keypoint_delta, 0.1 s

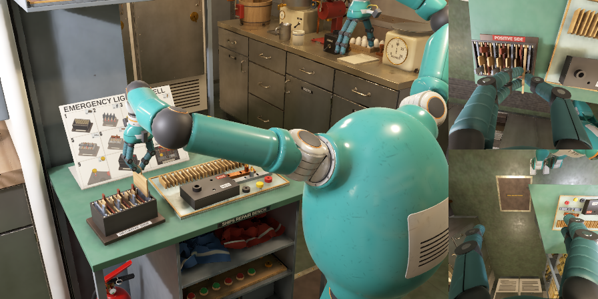R 434 386 1538, 0 100 0, -84 0 -55, 126, tips 0 -75 146, 12 74 147, -12 74 147. L -263 660 1218, -10 99 5, 81 5 59, 0, tips 0 9 145, 12 -8 147, -12 -8 147. Base. Camera 843, -1 45 89, 100 1 0

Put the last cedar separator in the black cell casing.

R500500500 L501508499497500500497500500t500491495i500508497m500507497
